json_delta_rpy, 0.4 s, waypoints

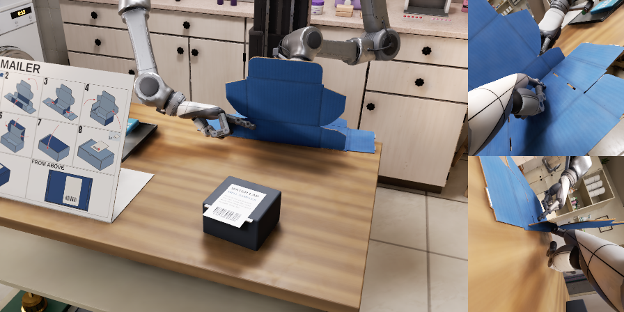R 663 12 811, 35 52 -78, -53 80 29, 0, tips 29 90 95, 37 152 107, 5 44 69, -10 43 72. L 458 128 810, 0 0 -100, -99 15 0, 0, tips 29 -90 95, 30 -122 131, 6 -44 69, -11 -43 71. Base. Camera 1655 338 1410, -82 -24 -51, -29 96 1

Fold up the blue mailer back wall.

{"right": {"position": {"x": 12.8, "y": 4.7, "z": -8.9}, "rotation": {"roll": 3.8, "pitch": -1.8, "yaw": 0.2}, "thumb": {"thumb_x": -0.3, "thumb_y": 1.0, "thumb_z": -0.5}, "index": {"index_x": -8.3, "index_y": 2.9, "index_z": -2.5}, "middle": {"middle_x": 0.9, "middle_y": -1.1, "middle_z": 0.5}, "ring": {"ring_x": -0.4, "ring_y": -0.6, "ring_z": 0.6}}, "left": {"position": {"x": -2.1, "y": -0.2, "z": -10.1}, "rotation": {"roll": -0.1, "pitch": -1.5, "yaw": -0.5}, "thumb": {"thumb_x": 0.2, "thumb_y": -0.8, "thumb_z": -1.4}, "index": {"index_x": 2.8, "index_y": 4.9, "index_z": 2.0}, "middle": {"middle_x": 0.1, "middle_y": 0.5, "middle_z": -0.8}, "ring": {"ring_x": 0.0, "ring_y": 0.0, "ring_z": -0.1}}, "base": {"forward": 0.1, "left": 0.1, "turn_left": 0.0}}
